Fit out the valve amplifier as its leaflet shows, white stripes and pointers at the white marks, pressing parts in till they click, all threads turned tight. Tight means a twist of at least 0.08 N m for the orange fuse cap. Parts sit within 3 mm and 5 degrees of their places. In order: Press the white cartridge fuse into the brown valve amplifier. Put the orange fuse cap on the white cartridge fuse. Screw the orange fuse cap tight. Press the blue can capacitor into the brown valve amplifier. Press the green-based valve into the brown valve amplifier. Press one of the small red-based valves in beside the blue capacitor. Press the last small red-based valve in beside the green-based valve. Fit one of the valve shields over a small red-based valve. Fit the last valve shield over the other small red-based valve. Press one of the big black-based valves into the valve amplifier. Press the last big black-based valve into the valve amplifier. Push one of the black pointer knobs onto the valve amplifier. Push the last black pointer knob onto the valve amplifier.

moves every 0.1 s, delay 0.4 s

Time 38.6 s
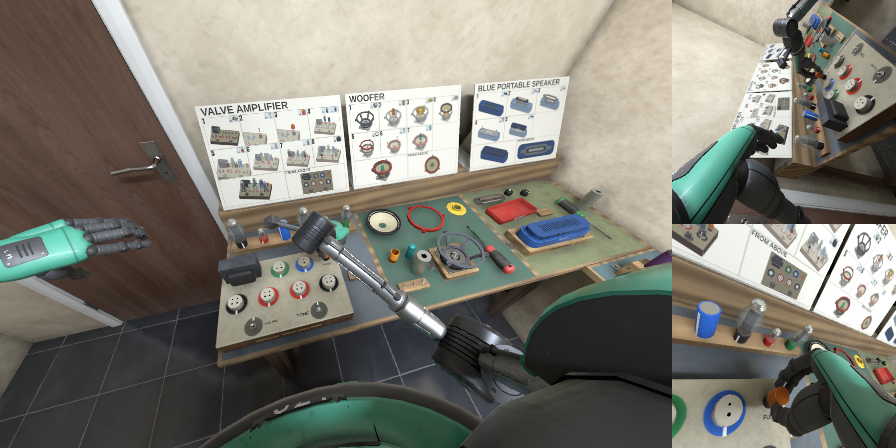C547 R497627343500600500538500592018t515530624i524563625m506562625r490543556l478542550e557601273 L396589313493584553416524451096t515512623i521394624m504394625r487393622l472396602e395580201 E486546

R500500501499498498500t501506499i500498500m500498500
R500499501499494498500t499500500i500499500m500501500
R500499500500483499500t500499500i500501500
R500500500500471500500t500499500i500502500m500502500e531499502
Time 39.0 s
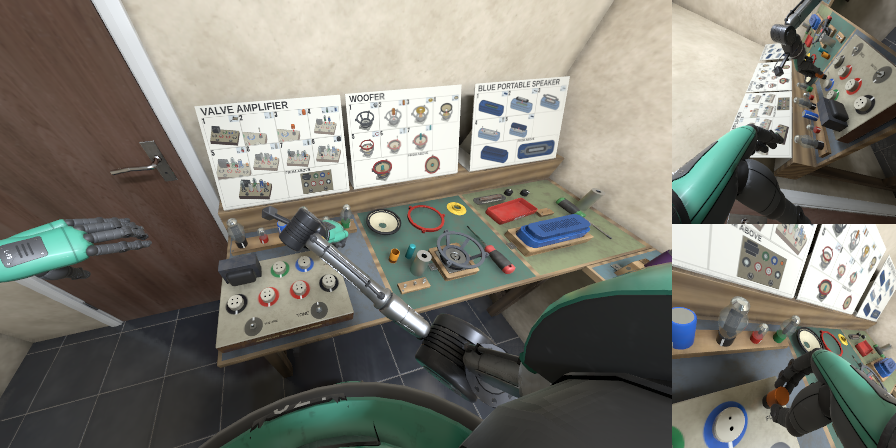C547 R497627343500600500552500585018t515530624i524563625m506562625r490543556l478542550e551601273 L396589313493584553416524451096t515512623i521394624m504394625r487393622l472396602e395580201 E486546

R501500500500457500500t500499500i500503500m500502500
R501500500499448500500t500498500i500503500m500503500
R500500499499443500500t500493500i500507500m500508500r500498504l500498503
R500499499499442501500t500494500r500499504l500499503
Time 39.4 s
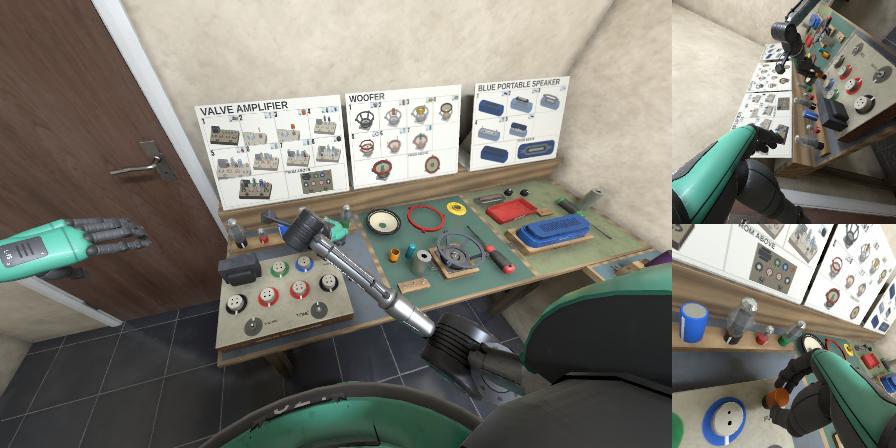C547 R497627343502600500538500593021t515527624i524564625m506563625r490543556l478542550e553601273 L396589313493584553416524451096t515512623i521394624m504394625r487393622l472396602e395580201 E486546

R500499500499442501500i500505500m500505500r500498507l501498506
R500499500499442501500t500499500i500502500l501499503
R500499501499442501500r500500503
R500499501499443502500r500500502l500500502
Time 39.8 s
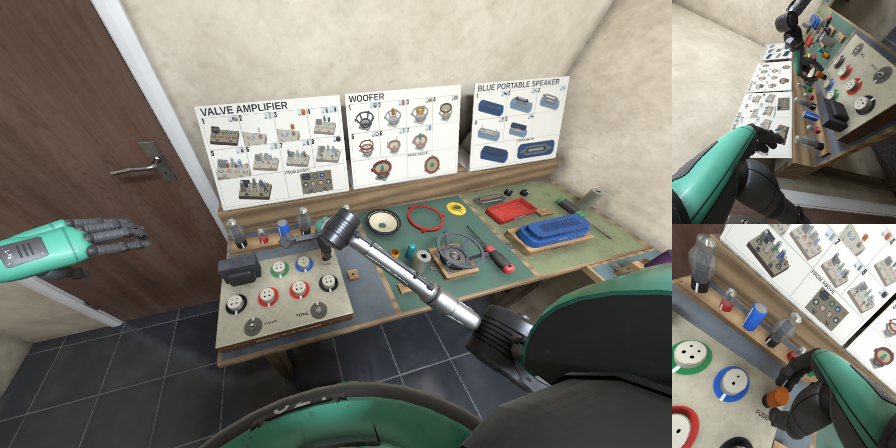C547 R497628343503600499467502594032t515523624i524570625m506570625r490542558l478541552e571598276 L396589313493584553416524451096t515512623i521394624m504394625r487393622l472396602e395580201 E486546

R500499501499443502500r500500502
R501499501499442502500r500500502
R500498501498442501500l501500502
R499498501498442501500r500500501
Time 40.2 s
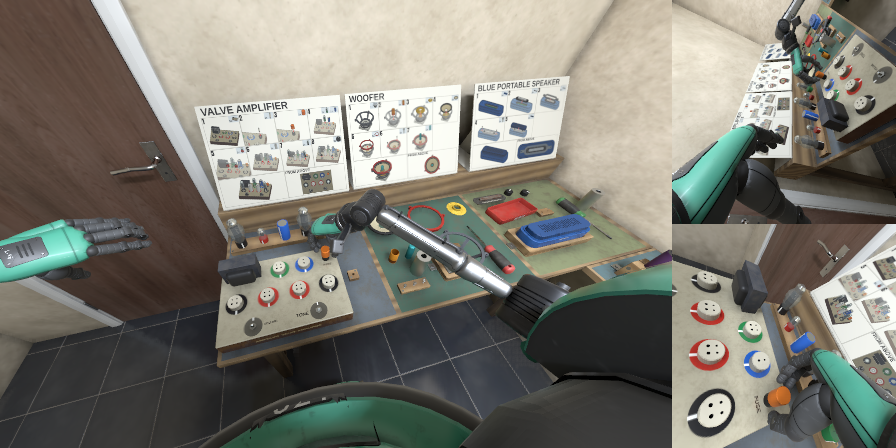C547 R497628343504600500408504540037t515521624i524573625m506573625r490541563l478540556e584588284 L396589313493584553416524451096t515512623i521394624m504394625r487393622l472396602e395580201 E486546

R499499500499442501500
R499499500499443500500
R499499500499449500500
R499498500499458500500
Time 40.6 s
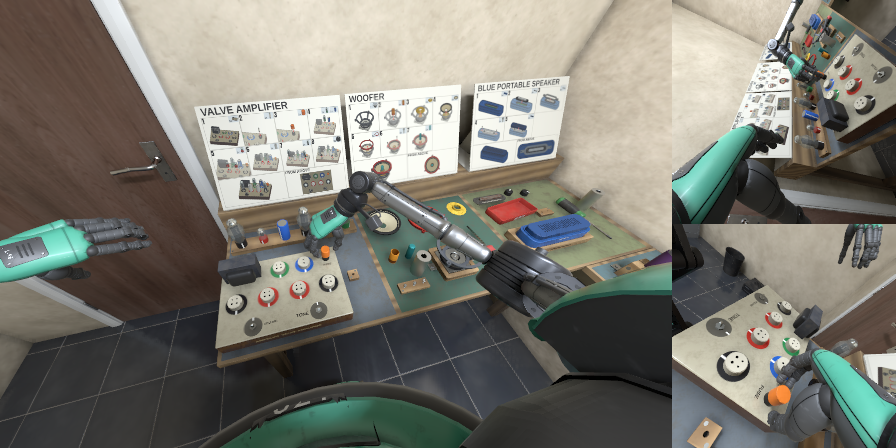C547 R497628344503600500408502462037t515521624i524573625m506573625r490541566l479539559e577581296 L396589313493584553416524451096t515512623i521394624m504394625r487393622l472396602e395580201 E486546

R500498500499474499500
hold
hold
hold
